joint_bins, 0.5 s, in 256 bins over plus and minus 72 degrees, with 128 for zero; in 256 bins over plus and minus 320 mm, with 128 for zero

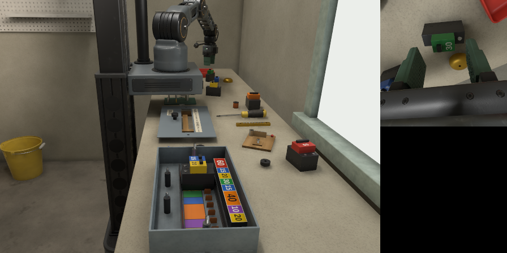R joints -66 70 47 0 63 -82, 309 571 110, 0 0 -100, 52 85 0, 58. Torso joints 577. Base. Camera 25 -1224 404, 9 93 -37, 100 -9 1

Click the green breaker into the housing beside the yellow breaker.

128 136 125 128 124 138 50 128 128 128 128
